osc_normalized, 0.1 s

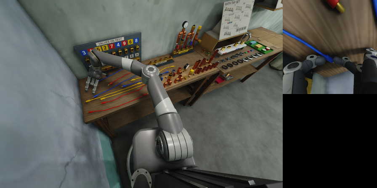R 641 483 8, 0 34 -94, -95 28 10, 20, tips 0 -25 157, 30 112 167, 0 19 161, -30 106 171. Base. Camera 11 149 693, 56 -6 -83, -11 -99 0

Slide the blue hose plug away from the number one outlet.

[0.017, -0.089, 0.008, -0.003, 0.022, 0.027, 0.93, 0.000, 0.000, 0.000, 0.000, 0.000, 0.000, 0.000, 0.000, 0.000, 0.000, -0.033, 0.020, 0.000, 0.000, 0.000]
